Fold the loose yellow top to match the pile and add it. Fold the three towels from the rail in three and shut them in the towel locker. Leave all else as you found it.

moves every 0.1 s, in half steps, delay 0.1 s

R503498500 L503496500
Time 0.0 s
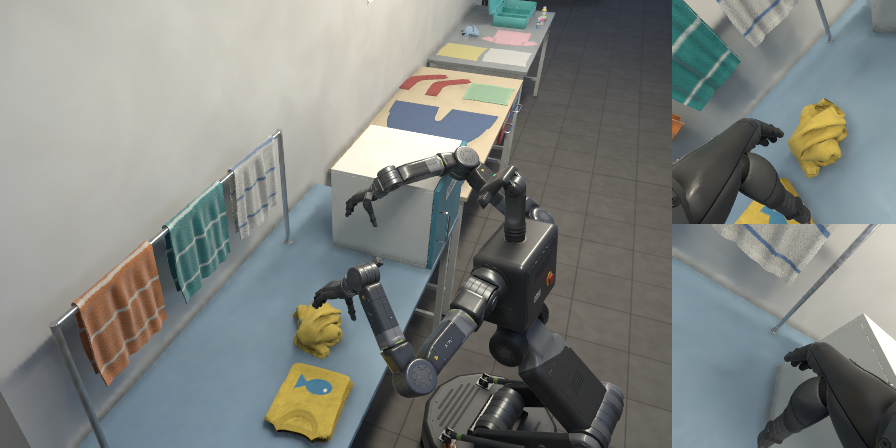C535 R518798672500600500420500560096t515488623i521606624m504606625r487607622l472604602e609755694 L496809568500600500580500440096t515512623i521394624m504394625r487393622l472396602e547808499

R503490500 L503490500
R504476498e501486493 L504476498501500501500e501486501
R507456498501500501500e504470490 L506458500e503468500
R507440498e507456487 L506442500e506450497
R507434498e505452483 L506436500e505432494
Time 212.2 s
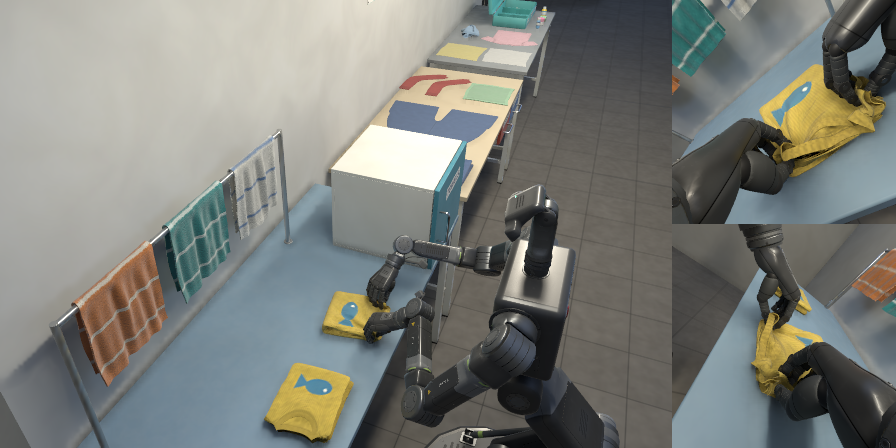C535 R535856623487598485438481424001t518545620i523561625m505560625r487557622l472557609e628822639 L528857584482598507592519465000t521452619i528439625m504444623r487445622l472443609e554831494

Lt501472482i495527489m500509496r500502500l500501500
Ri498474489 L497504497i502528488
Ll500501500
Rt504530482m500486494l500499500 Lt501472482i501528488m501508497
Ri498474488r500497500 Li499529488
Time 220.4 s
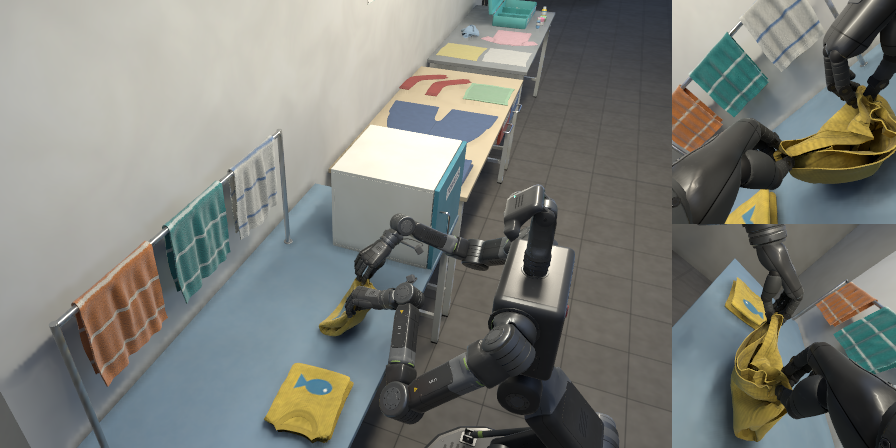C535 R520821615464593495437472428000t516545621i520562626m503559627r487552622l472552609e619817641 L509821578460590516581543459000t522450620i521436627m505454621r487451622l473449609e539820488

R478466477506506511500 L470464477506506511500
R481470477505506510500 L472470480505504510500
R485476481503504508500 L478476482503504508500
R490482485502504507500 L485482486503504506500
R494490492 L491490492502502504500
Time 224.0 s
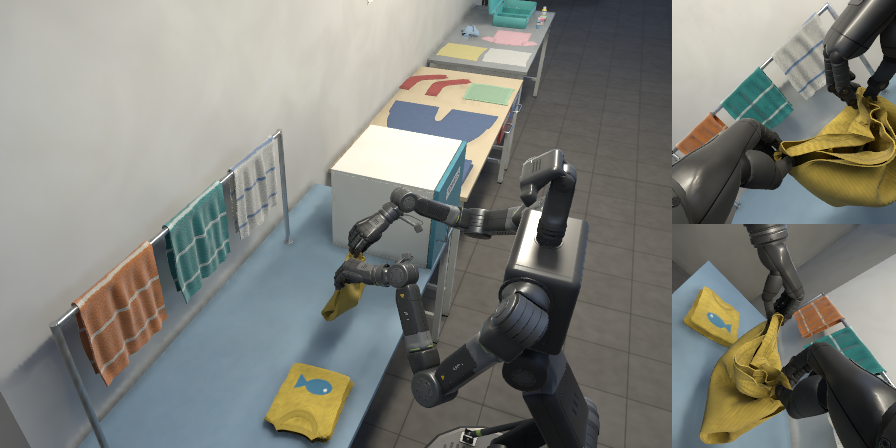C535 R514788610455589501436469430000t516545621i520562626m503559627r487551622l472552609e617785643 L501788574453586522574552457000t522450620i521436627m505454621r487451622l473449609e560808492

B500501499
B499506497
B498513494
B498522491
B497531487
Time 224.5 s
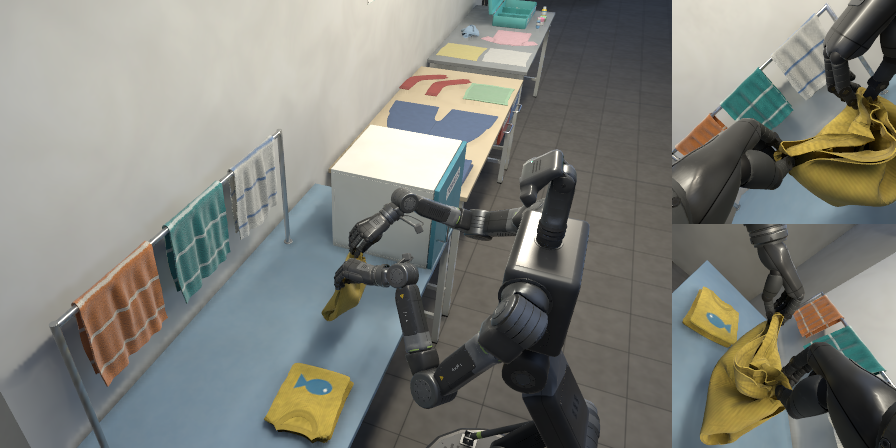C535 R514788609455589501435468431000t516545621i520562626m503559627r487551622l472552609e617785641 L501788573453586523573552456000t522450620i521436627m505454621r487451622l473449609e559808490

B496538483
B495545480
B495551478
B495557475
L500498497 B495561473
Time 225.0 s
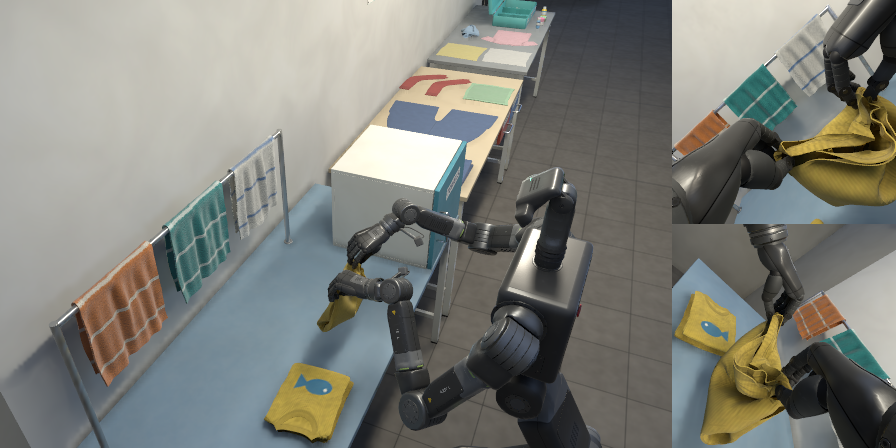C535 R512788594455589505431469435000t516545621i520562626m503559627r487551622l472552609e617785621 L497788559455585526570552451000t522450620i521436627m505455621r487451622l473449609e550808475

B494565471
B494568470
B494571468
B494571468
B494571468
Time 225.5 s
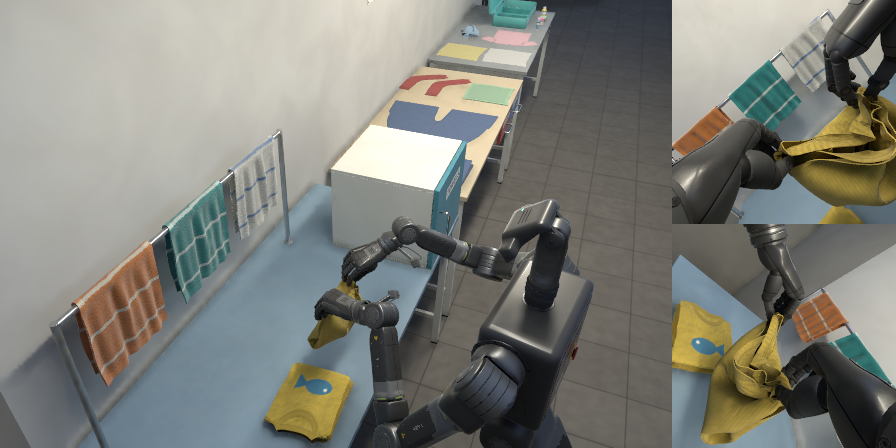C535 R507788573456589510424469443000t516545621i520561626m503559627r487551622l472552609e615785590 L488788539458585531564552444000t522450620i521436627m505455621r487451622l473449609e532808451

B494570469
B494569470
B494566471
B495562472
B495557474
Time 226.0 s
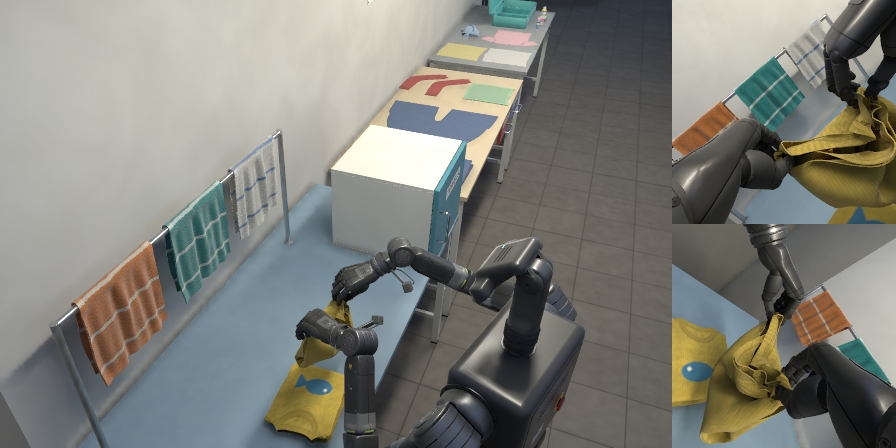C535 R500788552457589515418469452000t516545621i520561626m503559627r487551622l472552609e609785556 L477788521462586535558552437000t522450620i521436627m505455621r487451622l473449609e511808428

B495552477
B495545480
B496538483
B497531486
B498524489
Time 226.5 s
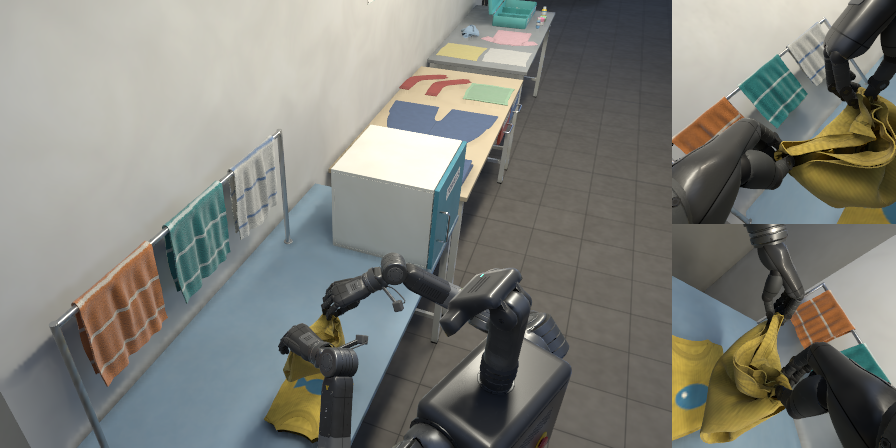C535 R493788538459589518415469458000t516545621i520561626m503559627r487551622l472552609e602785533 L468788509465585538553552433000t522450620i521436627m505455621r487451622l473449609e494808413

B498516493
hold
hold
hold
hold
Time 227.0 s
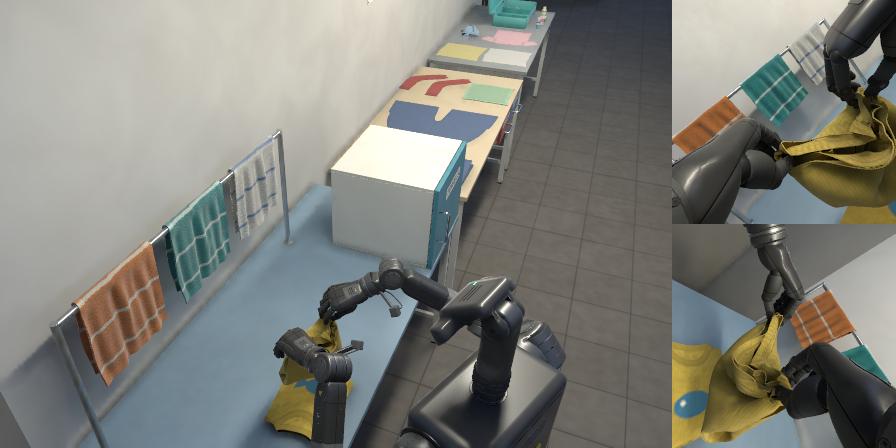C535 R492788536459589518414469459000t516545621i520561626m503559627r487551622l472552609e600785527 L466788507466586539552552432000t522450620i521436627m505455621r487451622l473449609e489808409

hold
hold
hold
hold
hold
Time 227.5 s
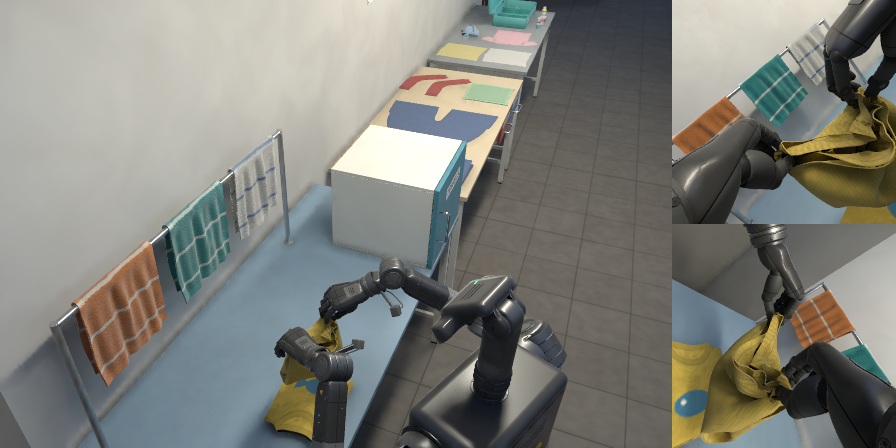C535 R492788536459589518414469459000t516545621i520561626m503559627r487551622l472552609e600785527 L467788507465586539552552432000t522450620i521436627m505455621r487451622l473449609e490808409

hold
hold
hold
hold
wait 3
R501500496500504500500 L501498501500504500500e489496498
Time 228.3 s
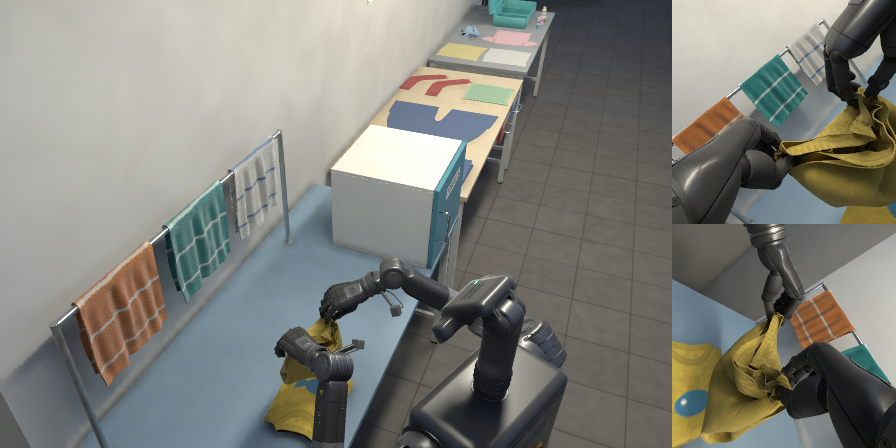C535 R492788536459589518414469459000t516545621i520561626m503559627r487551622l472552609e600785527 L467788507465586539552552432000t522450620i521436627m505455621r487451622l473449609e489808409

R503500494500508500500 L500500506500508500500e473490494
R504504493499514499500 L498504511499514499500e456480489
R504506493497520500500 L495506514497518500500e446474485
R505508491497524500500 L495508517497522500500e451474485
R507508490497526500500 L495510520497526500500e461480488
